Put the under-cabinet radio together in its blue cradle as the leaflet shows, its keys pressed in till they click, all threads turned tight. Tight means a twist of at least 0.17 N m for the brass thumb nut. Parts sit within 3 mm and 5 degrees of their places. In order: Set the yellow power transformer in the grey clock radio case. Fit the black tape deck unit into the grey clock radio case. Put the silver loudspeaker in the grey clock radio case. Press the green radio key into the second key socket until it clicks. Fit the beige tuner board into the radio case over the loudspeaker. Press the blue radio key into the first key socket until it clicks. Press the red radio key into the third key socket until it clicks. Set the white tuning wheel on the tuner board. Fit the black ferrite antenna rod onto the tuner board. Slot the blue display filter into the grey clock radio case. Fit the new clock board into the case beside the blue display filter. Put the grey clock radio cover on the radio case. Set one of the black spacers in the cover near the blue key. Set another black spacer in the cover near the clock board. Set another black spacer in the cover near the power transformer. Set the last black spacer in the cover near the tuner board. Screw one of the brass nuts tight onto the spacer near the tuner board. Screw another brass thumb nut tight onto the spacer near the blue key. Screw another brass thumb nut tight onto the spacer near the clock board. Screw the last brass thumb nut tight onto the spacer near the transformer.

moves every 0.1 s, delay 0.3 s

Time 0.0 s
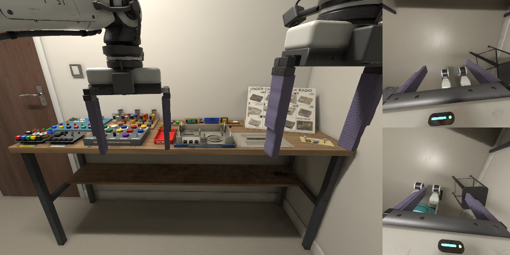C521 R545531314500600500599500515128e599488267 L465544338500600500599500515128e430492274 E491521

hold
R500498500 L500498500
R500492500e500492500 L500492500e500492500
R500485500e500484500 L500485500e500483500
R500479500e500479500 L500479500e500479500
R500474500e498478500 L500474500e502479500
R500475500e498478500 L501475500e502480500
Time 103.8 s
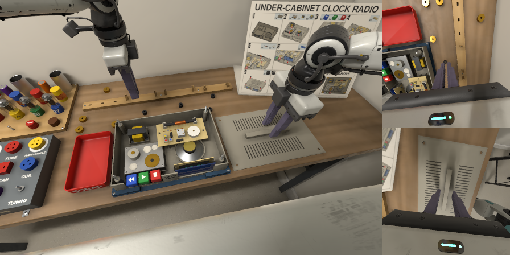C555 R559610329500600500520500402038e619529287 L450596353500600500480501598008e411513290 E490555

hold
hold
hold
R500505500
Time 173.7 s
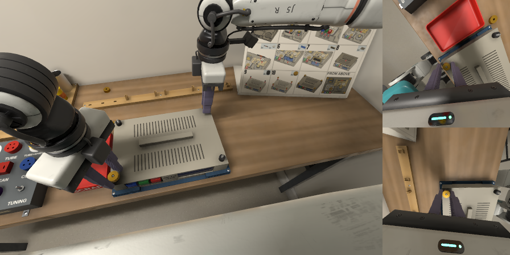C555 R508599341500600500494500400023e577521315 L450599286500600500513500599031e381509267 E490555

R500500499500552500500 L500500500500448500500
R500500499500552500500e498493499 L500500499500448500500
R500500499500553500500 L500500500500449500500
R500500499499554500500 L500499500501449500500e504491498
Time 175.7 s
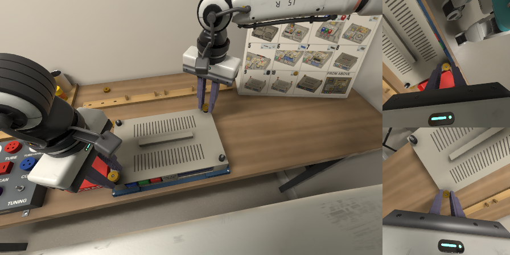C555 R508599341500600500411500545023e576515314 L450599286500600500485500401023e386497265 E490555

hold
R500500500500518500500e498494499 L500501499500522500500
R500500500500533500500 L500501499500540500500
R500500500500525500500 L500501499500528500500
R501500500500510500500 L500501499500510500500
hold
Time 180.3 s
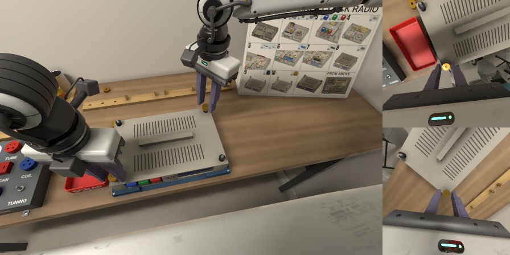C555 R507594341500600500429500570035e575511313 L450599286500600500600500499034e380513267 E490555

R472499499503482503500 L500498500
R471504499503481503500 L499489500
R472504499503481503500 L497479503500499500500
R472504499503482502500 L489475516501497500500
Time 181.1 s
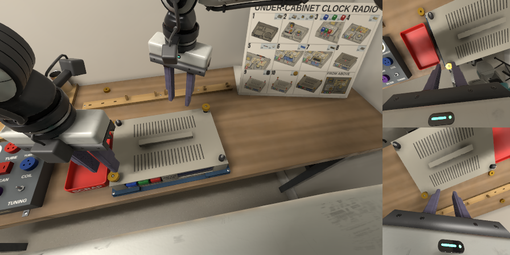C555 R484590340492600505404491525040e561512316 L445589293499600502600501503034e377511263 E490555

R471504499504481502500 L468506545503493502500
R471504499505482502500 L468506545503493502500
R472504499505482502500 L468506545504493501500
R472504499505482502500 L468505545504493501500e504504508
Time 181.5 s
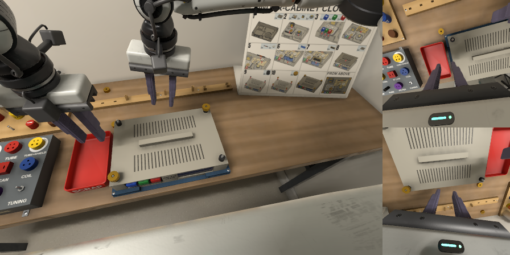C555 R473592340488599508401488500040e555514317 L433590310498600504599501512034e376512261 E490555

R472504500505482502500 L468505546504493501500e507503511
R472504499506482501500 L470506546504493501500e509505514
R472504499506482501500 L469506545504493501500
R471504499506482501500 L469505545504493501500
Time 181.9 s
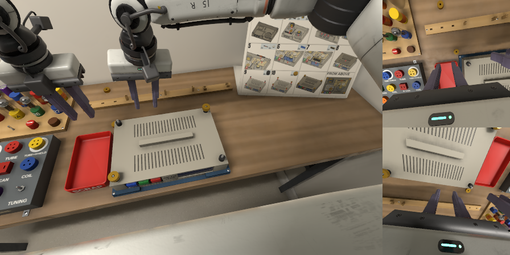C555 R460594339483598511405487471040e546517317 L419592330496600508597502523034e376515264 E490555

R472504499506483501500 L471505544504494501500
R472503499506483501500 L474505540503495501500
R472503499507482501500 L478504534503495501500
R472505499507482500500 L483503526503496501500
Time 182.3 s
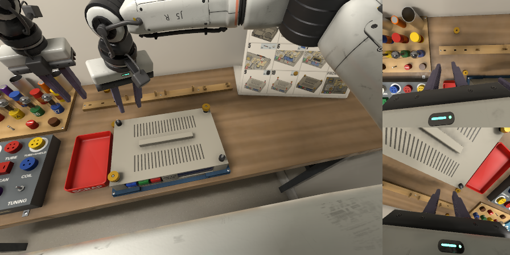C555 R448596339478597514417489445040e537520315 L405594349494599512594501533034e381518271 E490555

R473507499507484500500 L488502519502497501500
R478516499505487500500 L494502512
R485525500504490500500 L498501506
R491526500 L499501502501500500500
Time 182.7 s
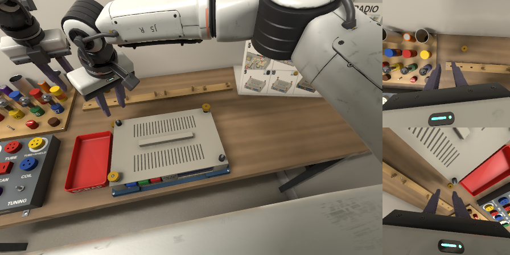C555 R434598338473595518437497422040e525524312 L395596363493599514592501540034e389523280 E490555

R497521500501498501500 L499500500
R500512501
R501506500
hold
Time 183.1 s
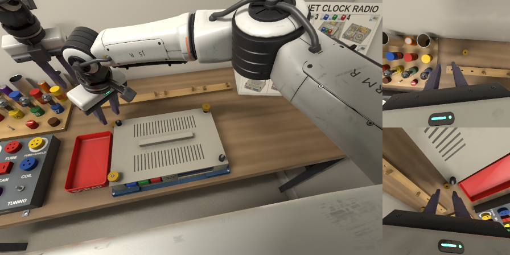C555 R429609338471594518445500416040e521531311 L394596365493599515592501540034e389523280 E490555

hold
hold
hold
R500505500
R500511500
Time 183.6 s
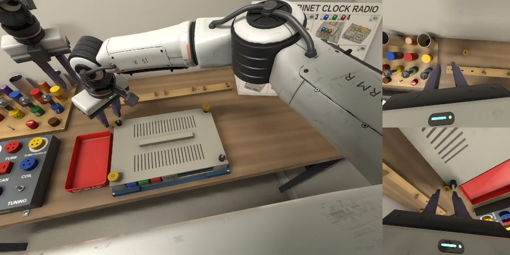C555 R429610338471594518445500416040e521532311 L394596365493599515592501540034e389523280 E490555

R500513500
R500511500
R500507499
hold
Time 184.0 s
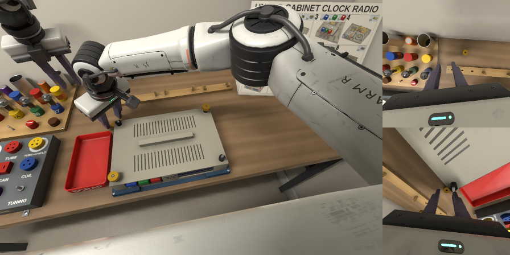C555 R429613338471594519445500416040e521533311 L394596365493599515592501540034e389523280 E490555

hold
R500500500500500500460
hold
hold
hold
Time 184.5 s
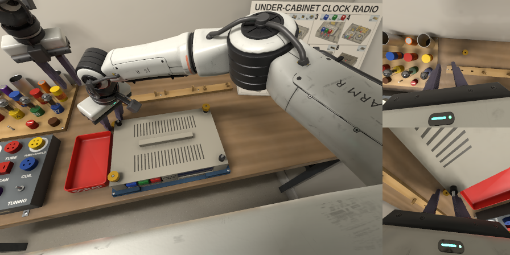C555 R429616338471594519445500416040e521535311 L394596365493599515592501540034e389523280 E490555

hold
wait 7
R500498500
R500489500
R500477500
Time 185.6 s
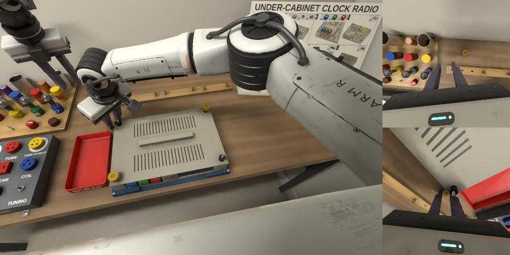C555 R429616338471594519445500416024e521535311 L394596365493599515592501540034e389523280 E490555

R502463499
R506454498500498499500e508470501
R517455492500494498500
R529462486499490498500
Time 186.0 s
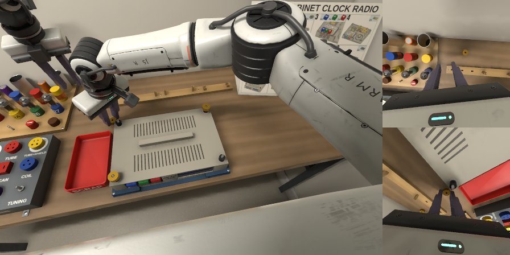C555 R430606338471594519445500416024e522529311 L394596365493599515592501540034e389523280 E490555

R540477482499486498500
R548491479499483498500
R550498477498482498500
R550501476498482498500
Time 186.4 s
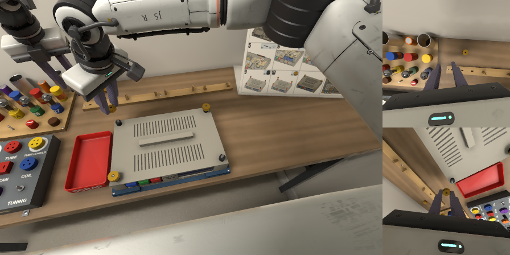C555 R442589333471594515458501409024e535517315 L394596365493599515592501540034e389523280 E490555

R550503476498482498500
R551503476499482498500
R551502476499482499500
R550502476498482500500
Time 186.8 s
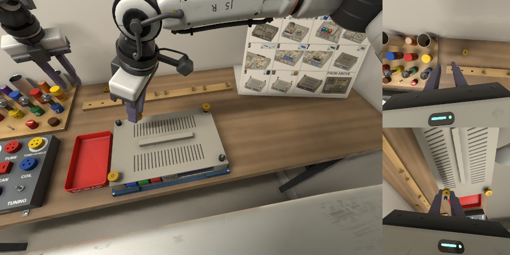C555 R464589323470595506484501401024e559517317 L394596365493599515592501540034e389523280 E490555

R550503476498482500500
R551503477499482500500e549507484
R550502477499482500500e549507480
R548502477499483501500e547509476
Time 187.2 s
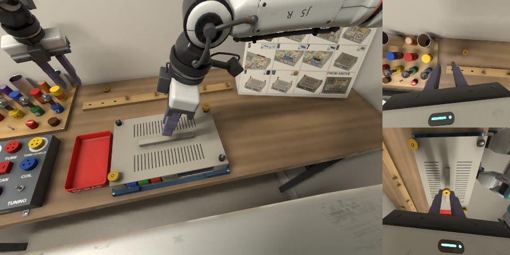C555 R486589312469595497511500401024e581520314 L394596365493599515592501540034e389523280 E490555

R543502479499485501500
R537502483499487501500
R527506488499490501500
R517509492499494500500
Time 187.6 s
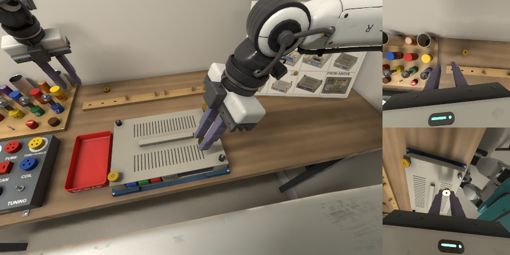C555 R504590304469594490533501406024e598522306 L394596365493599515592501540034e389523280 E490555

R508508496
R502505499
hold
hold
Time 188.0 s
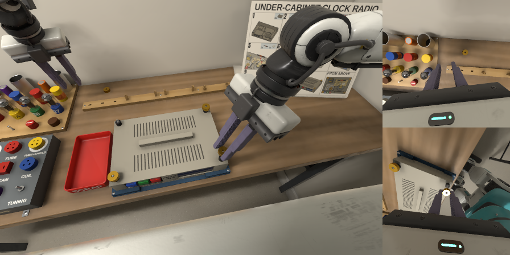C555 R515593299469594485545500410024e610527298 L394596365493599515592501540034e389523280 E490555

hold
R499502500 L506506506501499501506
R499504500 L513512514502499501500
R500506500 L520518520502498501500
R500507500 L524521524503498501500
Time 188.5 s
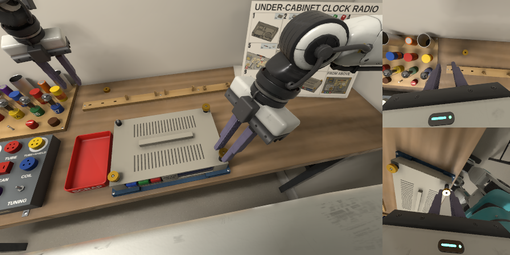C555 R515593299470594485544500410024e609527298 L394596365492599515591501541034e390524281 E490555

R501507500 L524522524503498501500
R500506500 L520519521503498501500
R500504499 L515514516503499501500
R500501499 L511510512
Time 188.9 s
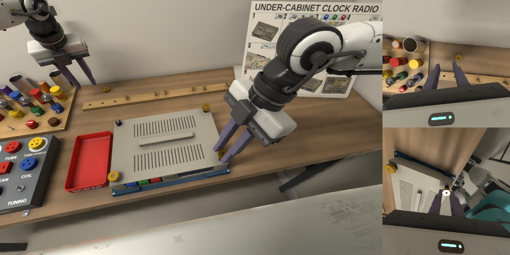C555 R515596299470594485544500410024e609528298 L404604374491598518590501543040e401529289 E490555

L506506507
L503502503501500500500
hold
hold
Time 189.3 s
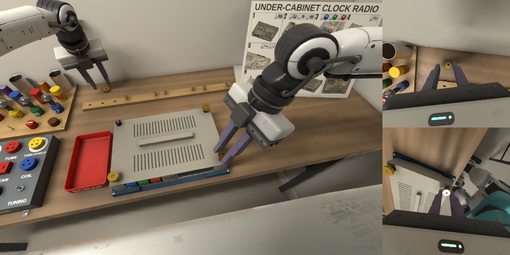C555 R515597299470594485544500410024e609529298 L410610381489597521590500544040e409534293 E490555

R499501499500499500510 L500505501
R499501499500499500508 L500511501
L500513501
L499511501500500500460
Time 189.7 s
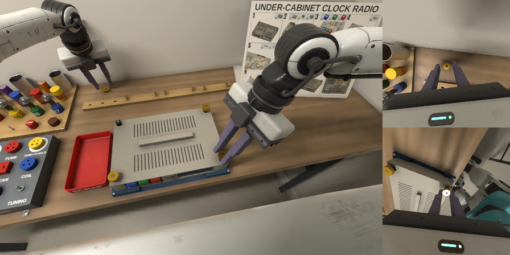C555 R515597299470594485544500410024e609529298 L410610381489597522590500544040e409534293 E490555

R500500500501500498500 L500507500
R501500501503500494500
R502501501505500490500
R502501501506500487500
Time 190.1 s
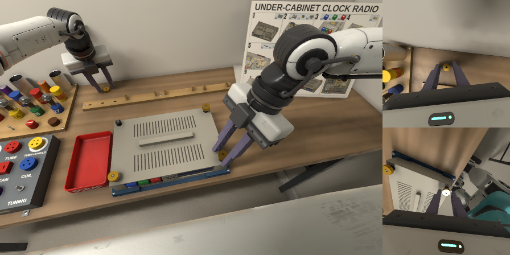C555 R515597299470594485545500411032e609529299 L410615381489597521590500544040e410537293 E490555

R502501501507500486500e470482519
R502501501507500487500
R502500501505500490500
R501500501504497493500 L500498500
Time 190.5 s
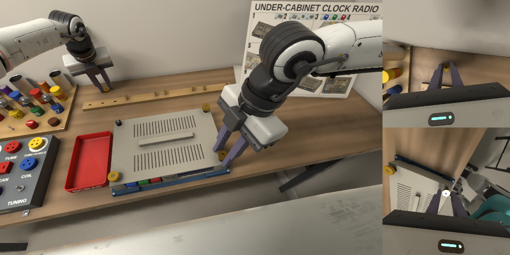C555 R515598299486599492545500411032e598523306 L410616381489597521590500544022e410537293 E490555

R501501500502483497500 L501490499500499500500
R500500500500467499500 L503480495500498500500
R500500500500460500500e499501501 L509475484500496500500e481474491
R500500499500459500500 L515474473500493500500
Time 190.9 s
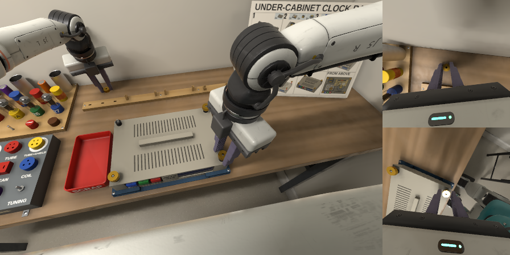C555 R516598299500600500550500413032e590519310 L410615381489597521590500545022e410536293 E490555

R500500499500460500500 L520479464499490499500
R500500500500460500500 L523484459499488499500
R500500501500459500500 L524487456498488500500
R500500500500462500468e500500500 L524487456498488500500
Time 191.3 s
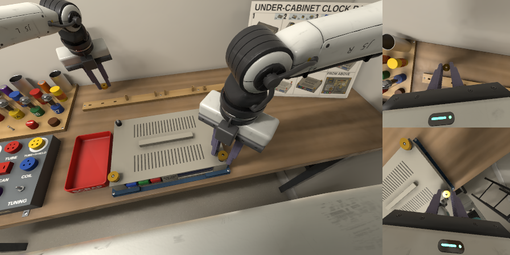C555 R516598299500600500586500450032e590520311 L414606375487597522587500550022e402527289 E490555

R500500500500477500500 L524487457499487499500
R500500500500492500500 L524488457499487499500
L524488458499488500500e499483493
L523488460499489500500e502483495
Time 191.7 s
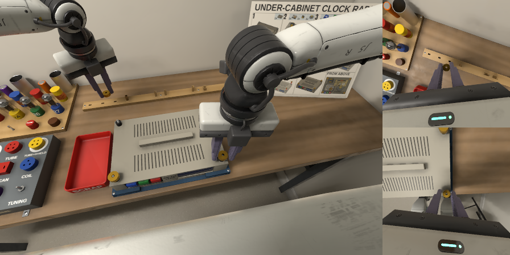C555 R516598300500600500599500512032e590521311 L426598354484597518575500567022e394515282 E490555

R499501500 L520490465499490500500e503486496
R499501500500504500500 L516493471499491500500
R499501500500521500500 L512499480500494500500
R499501500500540500500 L508504488500497500500
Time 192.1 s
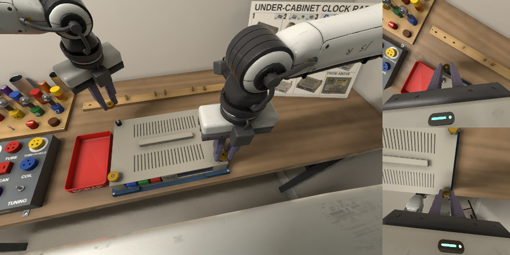C555 R516598300500600500599500515023e589522311 L436593336481597515562500579022e393508279 E490555

R500501500500548500500 L504506494
R500501500500546500500e500495499 L501504498499499500500
R500501500500529500500
R500501500500511500500
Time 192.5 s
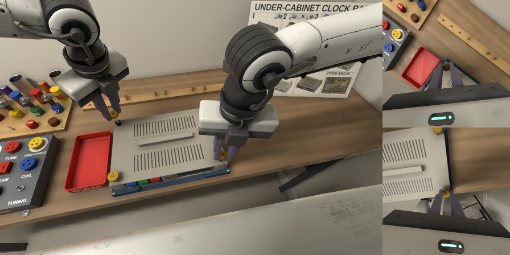C555 R516598300500600500597500475023e589521311 L441593328480597514555500583022e394507279 E490555

hold
hold
R500501500500521500500 L500502501
R500501500500543500500 L500504500
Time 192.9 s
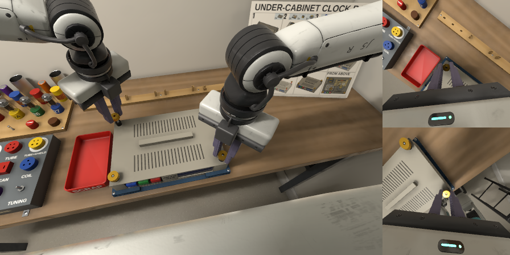C555 R516598300500600500582500443023e589520311 L441594328480597513555500584022e395507279 E490555

R500501500500551500500 L500505500
R500501499500551500500e499494499 L500506500
R500501499500551500500 L500507500
R500501499500547500500 L500507500
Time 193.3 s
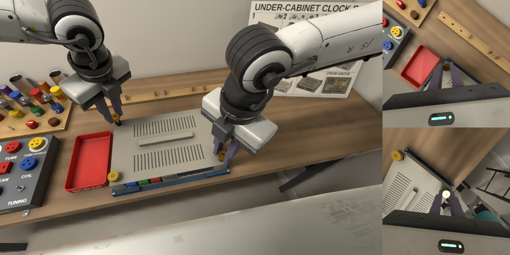C555 R516598300500600500560500420023e589520311 L441594328480597513555500584022e395508279 E490555

R500501499500529500500
R500501499500510500500
hold
hold
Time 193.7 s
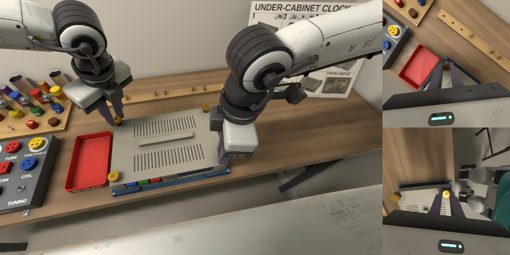C555 R516598300500600500488500401023e589518310 L441597328480597513555500584022e395509280 E490555

hold
hold
R500501499500521500500 L500500499500500500510
R500501499500543500500e499495499
R500501499500550500500
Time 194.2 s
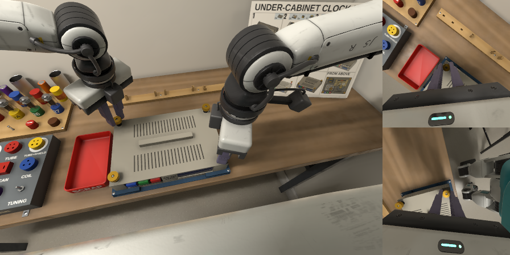C555 R516598300500600500479500402023e589518310 L441598328480597513555500584022e395509280 E490555

R500501499500550500500 L500499499500500499500
R500501498500550500500e498496500 L501500499498500497500
R500501498500551500500 L501500500496500494500
R500501498499551500500e498494499 L501501500494500490500
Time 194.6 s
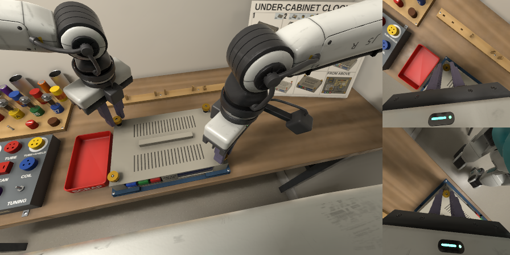C555 R516598300500600500427500432023e589516310 L441598328480597513555500584032e395509280 E490555

R500501498499551500500 L501501499493500488500
R500501498499551500500 L501500499494500490500
R500501498499550500500 L501500499496497493500
R499501498499550500500e497493499 L501501499498477496500
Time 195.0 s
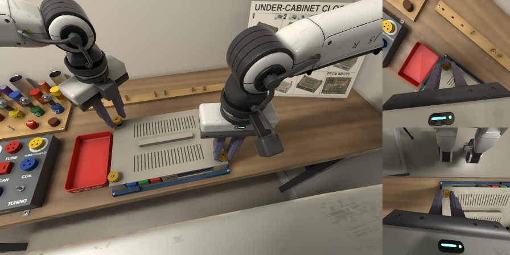C555 R516598300500600501401500513023e589514309 L441598328493600505555500584032e390513278 E490555

R499501498499547500510 L500500500499456499500
R499501498499530500509 L500499501500448500500e504492500
R499501498499507500500 L500500500500447500500
R499501498499479500500 L500500499500446500500
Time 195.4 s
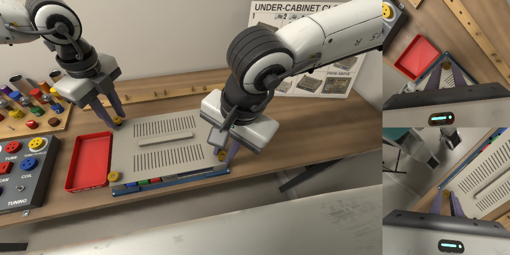C555 R516598300500600500437500577023e588511309 L441598328500600500523500597032e388514277 E490555

R499501499500458500500 L500500500500446500500e504491500
R500500501500450500500 L500500500500446500500
R500500500500449500500 L500500500500446500500
R500500500500449500500e502502500 L500501500500446500500
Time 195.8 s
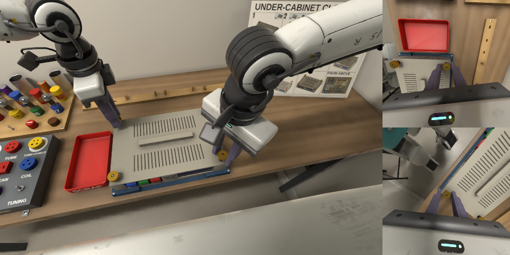C555 R516598299500600500420500561033e588512309 L442598328500600500445500583032e390510277 E490555

R500500500500449500500 L500500500500446500500
R500500500500449500500 L500499500500446500500e506489500
R500500500500448500500 L500500500500446501500
R500500500500448500500 L500500500500446500500
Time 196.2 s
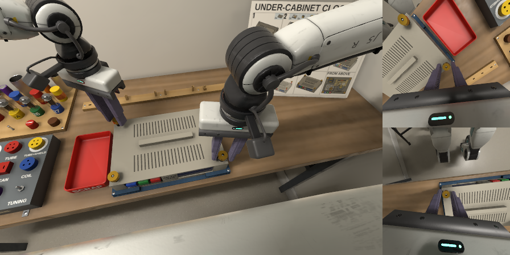C555 R516598299500600500400500496032e588514309 L441598328500600500403500526032e391508277 E490555

R500500500500449500500 L500500500500450500468
R500500500500449500500e501503500 L500500500500469500500
R500500500500449500500
R500500500500449500500 L500500500500499500500
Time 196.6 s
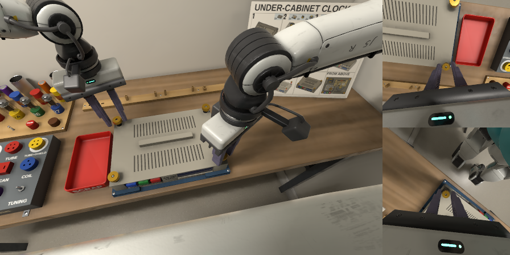C555 R516599299500600500440500420032e589517310 L441598328500600500420500440032e394503276 E490555

R500500500499449500500
R500500500499449500500e500502500 L500501500
R500500500500449500500 L499501500500504500500
R500500500500449500500 L499501500500522500500
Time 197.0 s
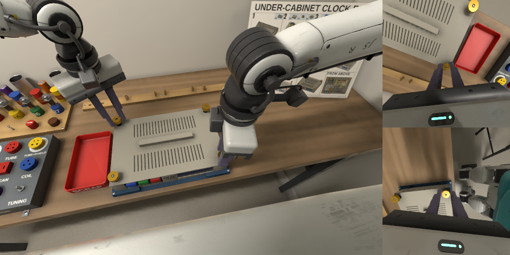C555 R516599299500600500513500401032e589519310 L442598328500600500426500432023e394503276 E490555

R500500500500449500500 L499501500500541500500
R500500500500449500500e500501500 L500501500500549500500
R500500500500448500500 L500501500500551500500
R500500500500448500500 L500501500500551500500
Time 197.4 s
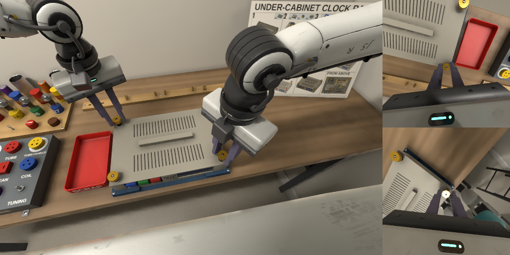C555 R516598299500600500579500439032e589521311 L441598328500600500408500460023e393505276 E490555

R500500500500449500500 L500501500500551500500
R500500500500449500500e500502501 L500501500500551500500e497506501
R500500501500449500500 L500501500500551500500
R500501501500449500500 L500501500500551500500
